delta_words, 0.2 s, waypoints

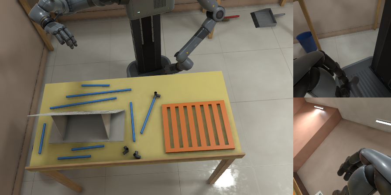R -394 829 773, 49 70 -51, 49 -71 -50, 31, tips 17 23 123, 26 71 125, 6 71 124, -13 40 67. L 73 1465 1085, -1 88 47, 98 -9 19, 2, tips 16 -32 123, 24 -57 124, 6 -45 63, -14 -43 56. Base. Camera 2051, -5 86 50, 100 6 0

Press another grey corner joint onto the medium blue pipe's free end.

R up 1 open 1t500501500i500500500r500500500 L up 1 close 2t503486496i499514494m500500500r500500500 B500500500
